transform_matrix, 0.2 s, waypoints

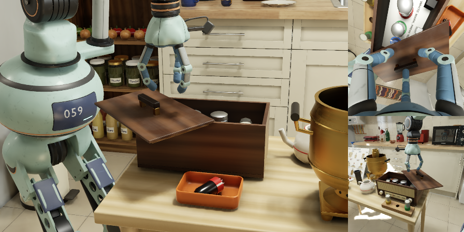R 413 17 919, 0 5 -100, 39 -92 -4, 60, tips 0 -38 147, 33 19 146, -33 19 146. Base. Camera 1137 -675 1209, -67 65 -35, 70 71 -3
matrix: 0.922 0.387 -0.003 0.413 0.387 -0.921 0.046 0.017 0.015 -0.043 -0.999 0.919; gripper: 0.060; thumb: 0.000 -0.038 0.147; index: 0.033 0.019 0.146; middle: -0.033 0.019 0.146
base: 0.000 0.000 0.000

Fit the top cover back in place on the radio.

matrix: 0.972 0.234 0.003 0.405 0.234 -0.971 0.052 0.004 0.015 -0.050 -0.999 0.922
base: 0.000 -0.001 0.001
